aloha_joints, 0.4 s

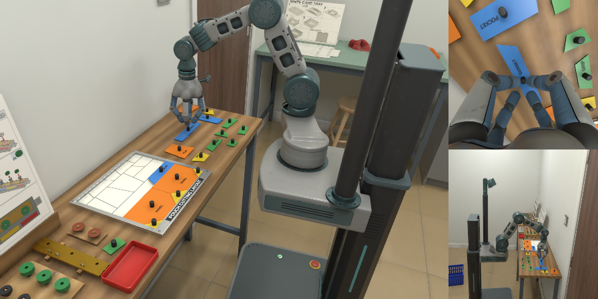R joints 76 -78 24 102 0 54 -101, 491 -143 55, 0 0 -100, -24 97 1, 22, tips 0 -21 157, 21 0 158, 0 21 157, -21 0 158. Torso joints 536. Base. Camera 66 929 634, 22 -82 -53, -96 -27 3
[1.324, -1.364, 0.411, 1.781, -0.008, 0.951, -1.763, 0.14, 0.000, -0.021, 0.157, 0.021, 0.000, 0.158, 0.000, 0.021, 0.157, -0.021, 0.000, 0.158, 0.536, 0.000, 0.000, 0.000]

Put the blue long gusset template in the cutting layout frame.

[1.324, -1.364, 0.468, 1.812, -0.007, 0.860, -1.764, 0.08, 0.000, -0.017, 0.157, 0.015, 0.000, 0.158, 0.000, 0.016, 0.157, -0.016, 0.000, 0.158, 0.536, 0.000, 0.000, 0.000]
